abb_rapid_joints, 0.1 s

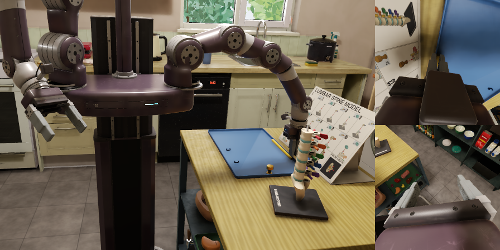R joints 41 -8 51 137 97 52 -10, 298 -163 303, 58 53 -62, 74 -65 13, 94. L joints 96 74 23 45 0 37 -99, 5 693 39, 0 2 -100, -5 -100 -2, 8. Torso joints 840. Base. Camera 1101 -48 627, -90 23 -36, 22 97 4
T_ROB_R: MoveAbsJ [40.8,-7.8,50.8,137.4,96.9,51.7,-10.2], vmax, fine, tool0;
T_ROB_R: g_MoveTo 94.0;
T_ROB_L: MoveAbsJ [96.3,73.5,23.2,44.9,0.5,37.1,-99.5], vmax, fine, tool0;
T_ROB_L: g_MoveTo 8.0;
Set_torso [839.7];
Set_base [0.0,0.0,0.0];

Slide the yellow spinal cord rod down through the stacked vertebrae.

T_ROB_R: MoveAbsJ [40.9,-7.8,50.8,137.4,96.8,51.7,-10.2], vmax, fine, tool0;
T_ROB_L: MoveAbsJ [97.8,68.2,28.7,49.5,3.3,26.7,-103.7], vmax, fine, tool0;
T_ROB_L: g_MoveTo 3.0;
Set_base [-0.2,-0.1,0.0];
